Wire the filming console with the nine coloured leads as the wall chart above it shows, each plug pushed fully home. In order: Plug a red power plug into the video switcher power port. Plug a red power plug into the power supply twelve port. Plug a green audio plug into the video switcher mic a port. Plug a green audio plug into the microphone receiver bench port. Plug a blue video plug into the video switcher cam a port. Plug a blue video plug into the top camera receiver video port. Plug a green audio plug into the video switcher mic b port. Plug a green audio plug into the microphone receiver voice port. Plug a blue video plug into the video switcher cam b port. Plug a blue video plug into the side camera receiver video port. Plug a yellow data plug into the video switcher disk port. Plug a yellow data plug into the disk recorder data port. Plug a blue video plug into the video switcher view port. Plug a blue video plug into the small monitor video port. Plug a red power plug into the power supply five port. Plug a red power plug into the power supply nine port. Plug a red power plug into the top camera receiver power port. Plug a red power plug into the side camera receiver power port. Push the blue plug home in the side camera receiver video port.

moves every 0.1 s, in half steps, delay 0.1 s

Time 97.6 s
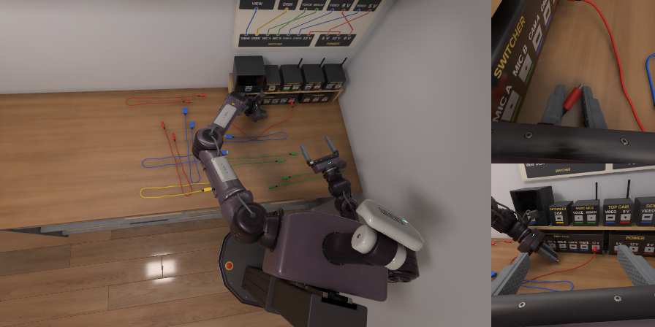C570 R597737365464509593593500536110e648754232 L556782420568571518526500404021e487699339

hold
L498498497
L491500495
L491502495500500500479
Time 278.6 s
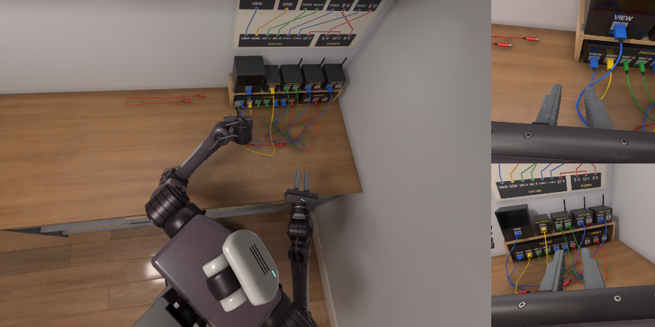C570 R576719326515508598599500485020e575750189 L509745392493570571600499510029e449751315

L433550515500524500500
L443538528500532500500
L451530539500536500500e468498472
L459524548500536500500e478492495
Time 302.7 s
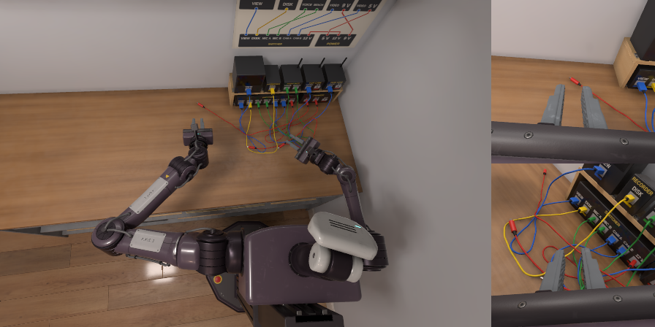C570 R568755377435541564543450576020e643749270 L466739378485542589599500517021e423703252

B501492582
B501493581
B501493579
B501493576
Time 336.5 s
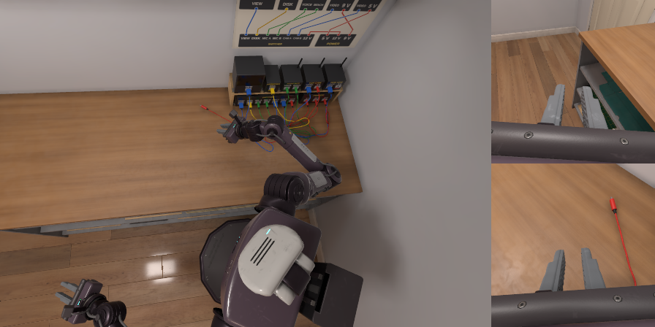C570 R499757384439571536550500586020e603728325 L378739227413542527530500595021e467703133

R475494566
R467512577
R465522584
R463526585
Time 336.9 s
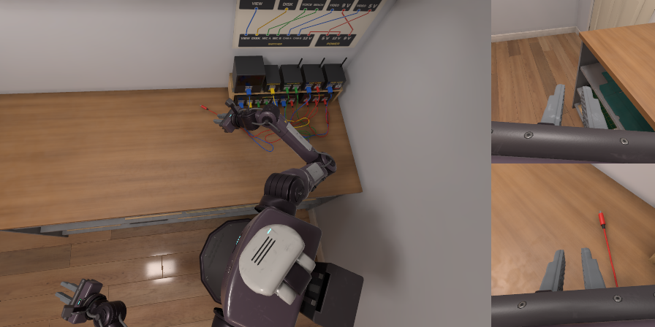C570 R492757400439571536551500586020e595725339 L377739227413542527530500596021e467703133

R463528585
R462530584e456474560
R466536570
R473540552
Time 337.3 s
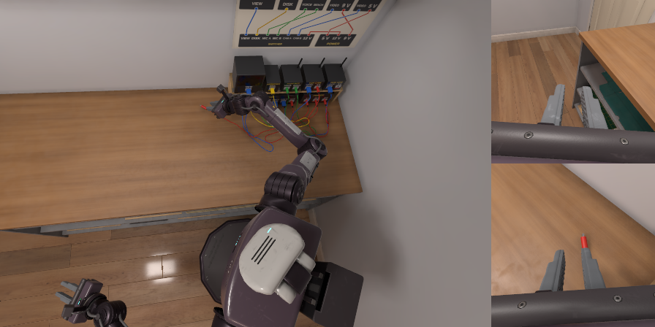C570 R483764419439571536551500586020e585721352 L377739227413542527530500596021e467703133

R481538531
R490530513
R497518500
hold
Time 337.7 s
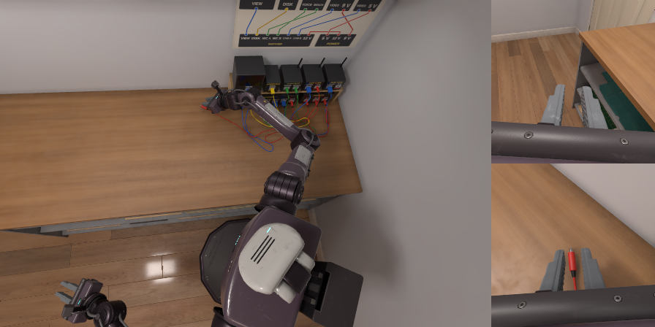C570 R479772425439571536551500586020e581721354 L377739227413542527530500596021e467703133

hold
hold
R496516498500496500500
R492534496500492500500
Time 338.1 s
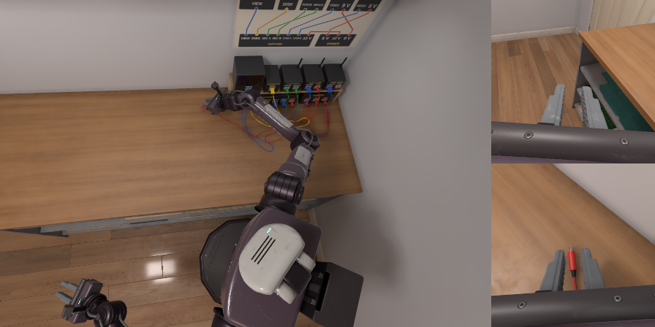C570 R479772425439571536551500586020e581721354 L377739227413542527530500596021e467703133

R493538498
R498532497500496500500
R500520497
R502512499
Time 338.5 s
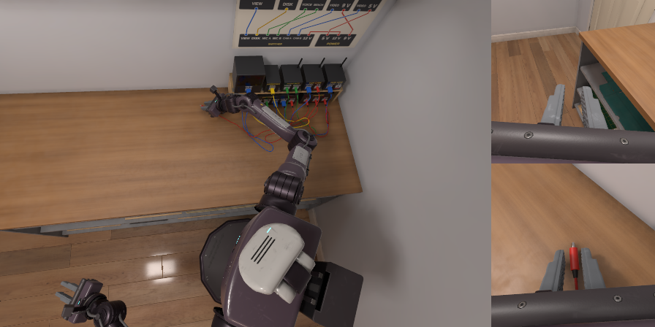C570 R478781424438571533547500588020e579723354 L377739227413542527530500596021e467703133

hold
hold
R502498499500500500480
hold
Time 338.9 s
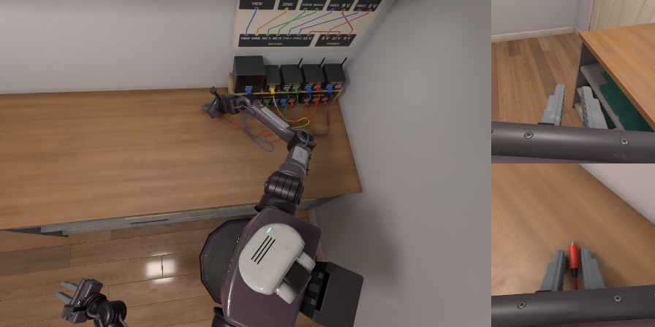C570 R478782425438571533547500588020e579723354 L377739227413542527530500596021e467703133

hold
hold
hold
hold
R503476498501502502500
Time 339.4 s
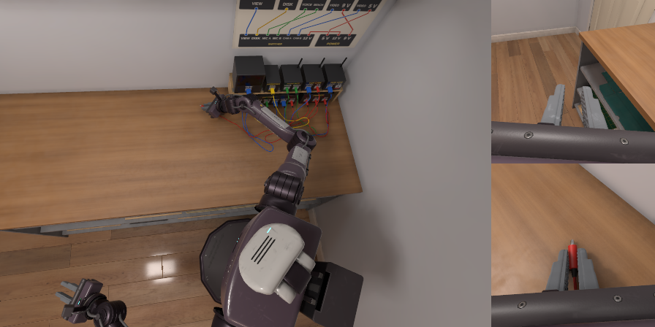C570 R478782425438571533547500588010e579723354 L377739227413542527530500596021e467703133

R506456495501504502500
R514442479500506500500
R519438459500510500500
R529446434500514500500
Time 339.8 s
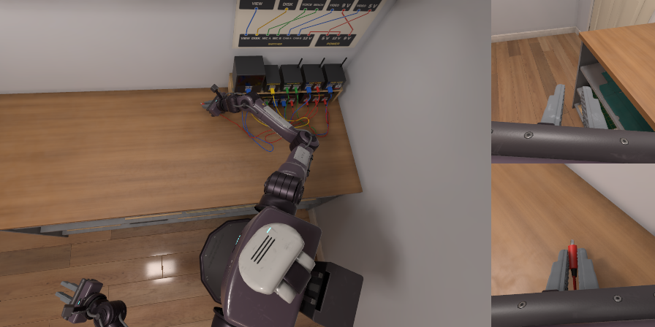C570 R480772422439571536550500586010e584722352 L377739227413542527530500596021e467703133

R538458416500514500500
R545466408500514500500e553516438
R549472407500516500500e551514432
R562474417500516500500e550512422
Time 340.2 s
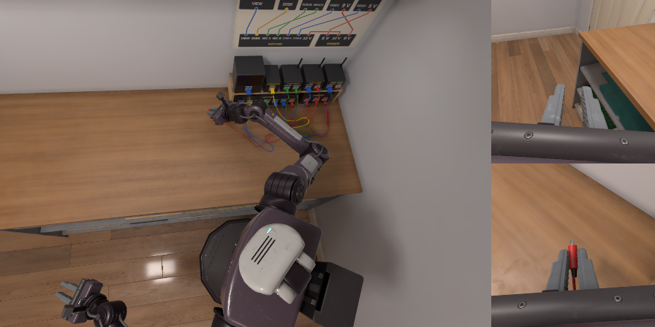C570 R488764404443570542559500580010e596726338 L377739227413542527530500596021e467703133

R576476432498514501500e550506415
R590478456498514501500e546504410
R602480480500516500500e527518402
R608482498500516500500e505530404
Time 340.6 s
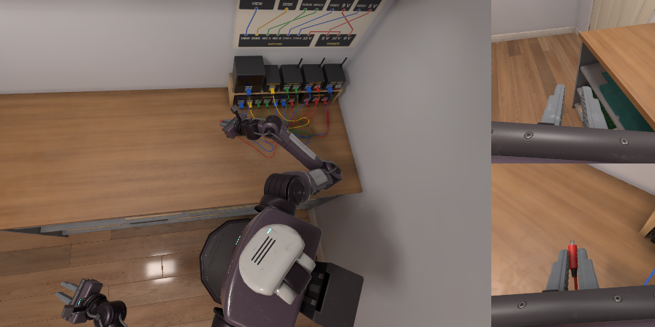C570 R506758392448570548568500573010e606728317 L377739227413542527530500596021e467703133

R609484508500516500500e497526416
R610486513499516498500e505506432
R611486514499516498500e502504445
R611486514500516500500e494510451
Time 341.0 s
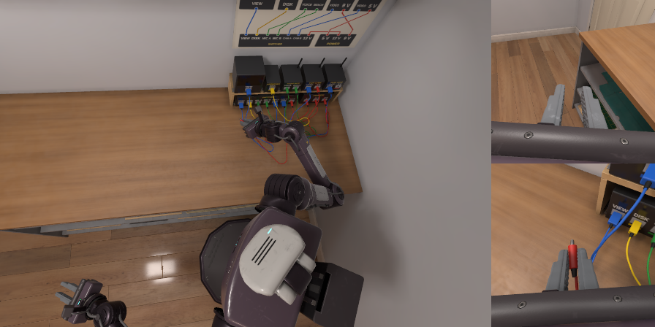C570 R530754394454571554576500565010e606731301 L377739227413542527530500596021e467703133

R608486514498516501500e499502457
R608486514500516500500
R610486513500516500500
R610484513500516500500
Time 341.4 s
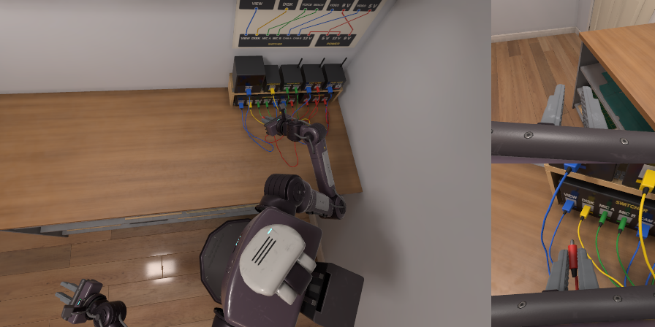C570 R553751397461570559584500555010e607729292 L377739227413542527530500595021e467703133

R610482513500514500500
R610484513500514500500
R608484514500516500500
R611484514500516500500
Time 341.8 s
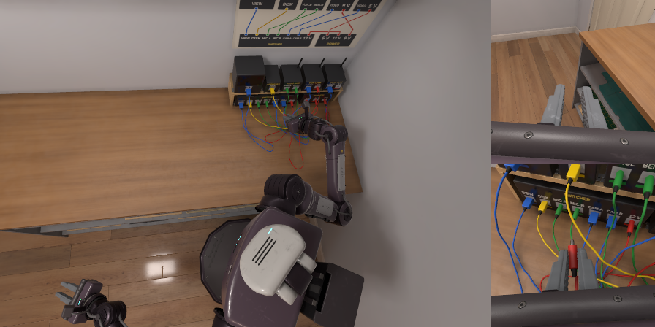C570 R577748400468571563589500545010e610724289 L377739227413542527530500596021e467703133

R610484513500516500500
R610484513500516500500
R610484513500516500500
R609484515502516499500
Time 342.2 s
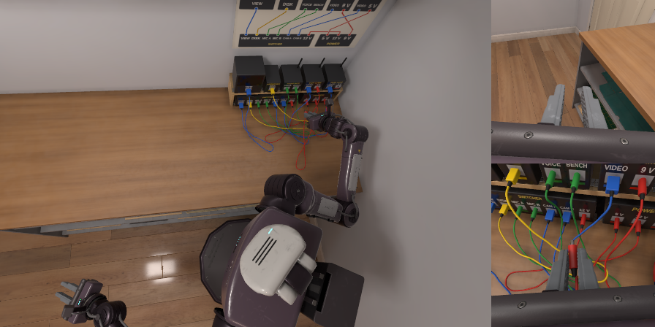C570 R601744403475571566594501534010e613719289 L377739227413542527530500595021e467703133

R607486519502516499500
R605488529500516500500e511486537
R601494540500516500500e508492555
R589504557499516498500e503496572
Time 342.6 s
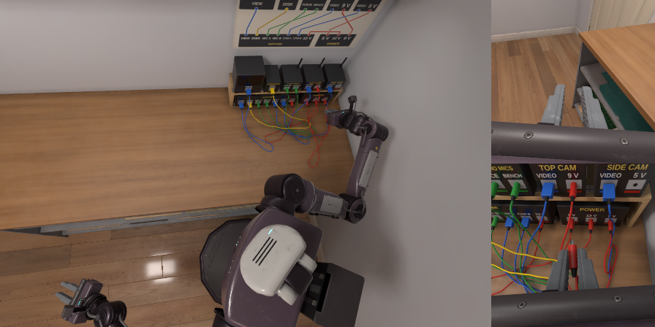C570 R625742409483570569597501523010e616715297 L378739227413542527530500595021e467703133

R574512571499516498500e498498584
R552520581502512499500e490502587
R532522579502508499500e487498580
R517516563499506498500e485496565
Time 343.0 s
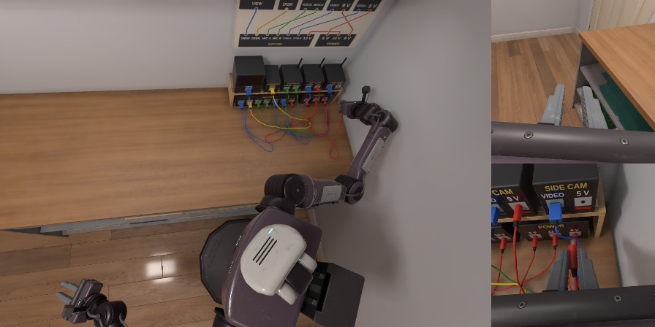C570 R639745425489570570599501514010e614714315 L378739227413542527530500595021e467703133

R506508546e486498550
R501502530e489498532
R499500518
R499498508
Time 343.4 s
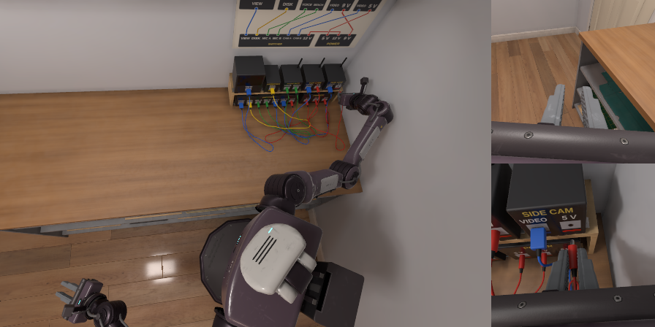C570 R640747435491571570599501512010e612713324 L378739227413542527530500596021e467703133

hold
hold
R499496506
R496494514e491502517
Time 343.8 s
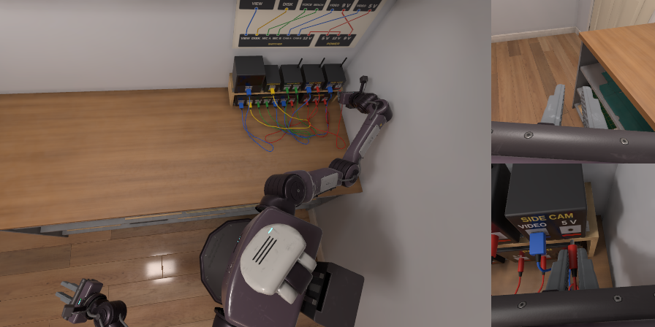C570 R640747436491571570599500512010e612712324 L378739227413542527530500596021e467703133

R496494514e489504519
R499498511e493500513
R500498513e494496515
R500496516
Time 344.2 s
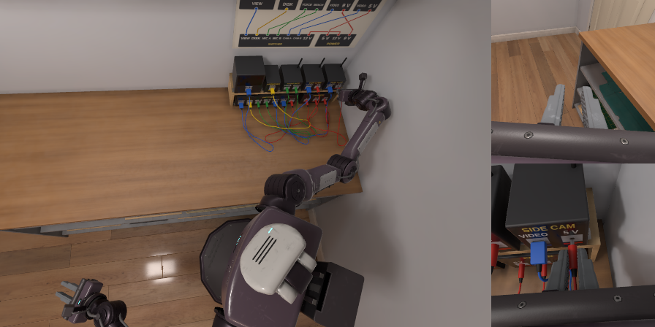C570 R640747439491571570599501512010e610712328 L378739227413542527530500595021e467703133

R498498520
R497498525
R499500524
R498500520e492508509
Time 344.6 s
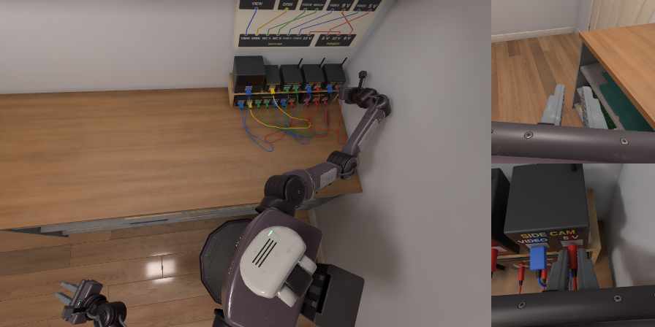C570 R639747441491572569599501513010e610710331 L377739226413542527530500595021e466703133

R501498507e492518499
R502496493e494520489
R501496492
R499496493503500500500
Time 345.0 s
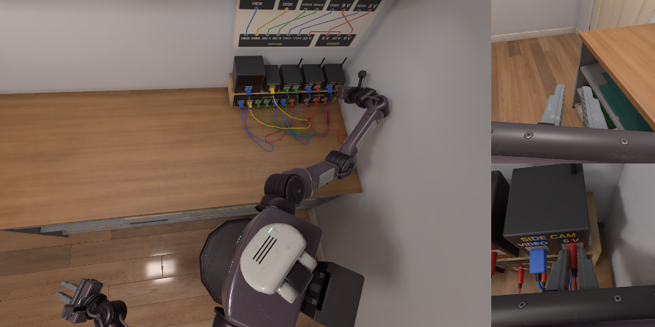C570 R639747442491571570599500512010e609713331 L378739227413542527530500596021e467703133

hold
hold
R501496494500500500510
hold
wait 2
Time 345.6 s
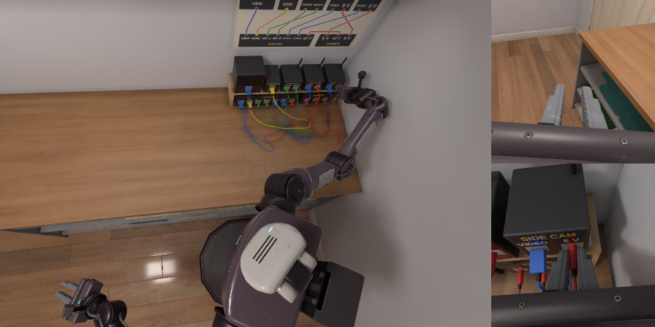C570 R639747442492571570599500512010e609714330 L378739227413542527530500596021e467703133

hold
hold
R500498497
R504486489
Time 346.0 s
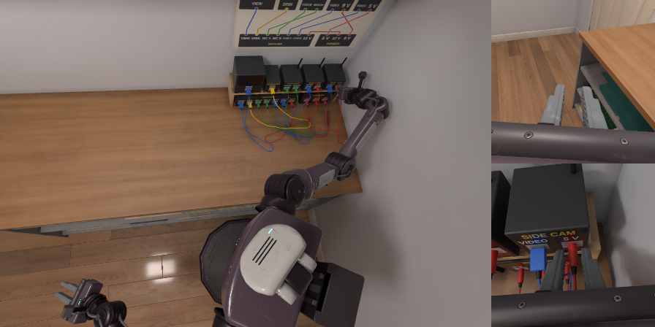C570 R639747441491571570599500512020e609714330 L378739227413542527530500596021e467703133

R510472477
R509460460
R504454443
R498458420
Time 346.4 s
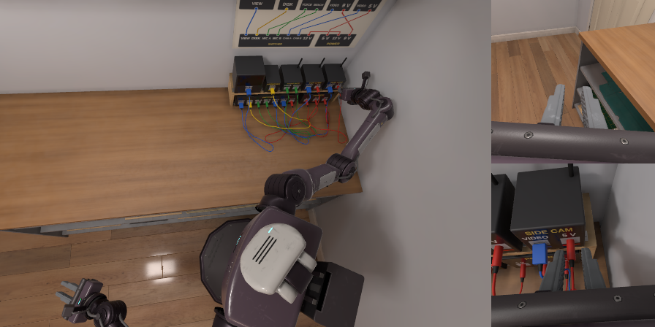C570 R641740435492571570599500512020e611714325 L378739227413542527530500596021e467703133

R488462405e517516422
R474472400e520510403
R457480407e516502395
R431482429e512494406
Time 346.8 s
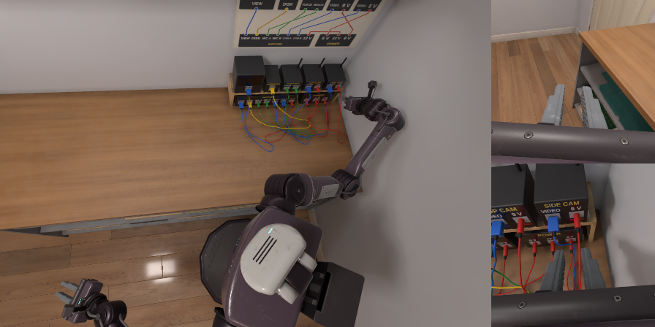C570 R637733415492571570599500511020e615717305 L378739227413542527530500596021e467703133

R410480454e508486427
R399482476498496501500e502494458
R402486489
R419492495
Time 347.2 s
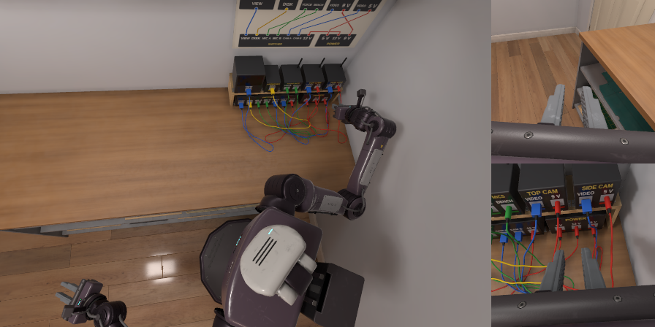C570 R618729406492571570599499512020e616716295 L377739227413542527530500596021e467703133

R440498499e500500497
R467500501e503494495
hold
hold
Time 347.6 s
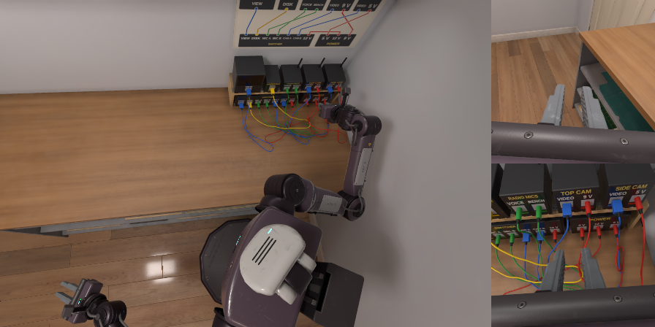C570 R607728405491571570599500512020e616716294 L377739227413542527530500596021e467703133

hold
hold
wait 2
R501500502
hold
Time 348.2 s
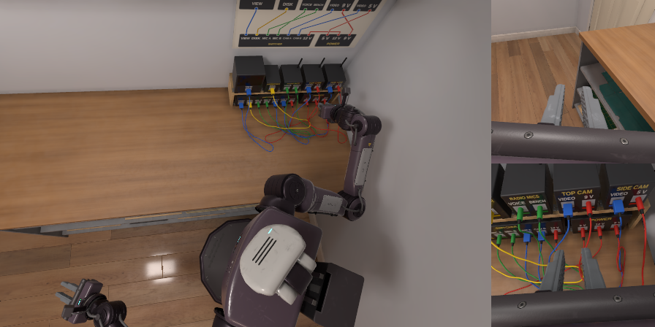C570 R607728405491571570599500513020e616716294 L377739227413542527530500596021e467703133

hold
hold
R524500499500500500508
R549500497
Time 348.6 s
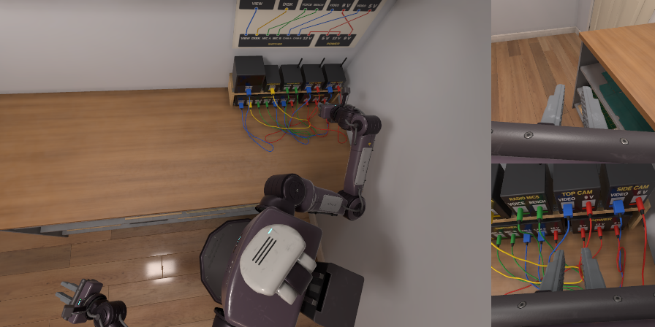C570 R608728406491571570599500513020e616715294 L377739227413542527530500596021e467703133

R568502502
R577504510
R572506532
R559508555
